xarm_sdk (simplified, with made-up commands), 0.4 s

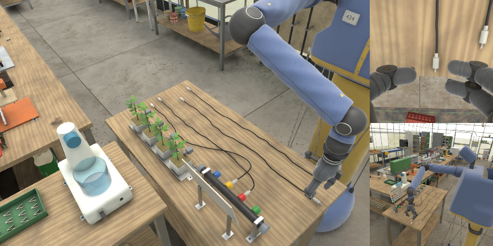R 585 231 933, -1 -1 -100, -100 -1 1, 40, tips 0 -32 159, 15 31 160, -15 31 160. Base. Camera 1276 453 1849, -38 -63 -67, -81 58 -8
arm.set_servo_cartesian([584.8, 231.5, 933.4, 179.6, -0.3, -89.3])
arm.set_gripper_position(223)
arm.move_thumb(0.0, -31.8, 158.8)
arm.move_index(15.2, 30.6, 160.0)
arm.move_middle(-15.2, 30.6, 160.1)
base.move(0.0, 0.0, 0.0)

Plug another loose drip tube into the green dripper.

arm.set_servo_cartesian([577.3, 239.8, 916.9, 179.7, 0.0, -89.0])
arm.set_gripper_position(226)
arm.move_thumb(0.0, -32.6, 159.4)
arm.move_index(15.2, 30.7, 159.9)
arm.move_middle(-15.2, 30.7, 160.0)
base.move(0.1, 0.0, 0.0)
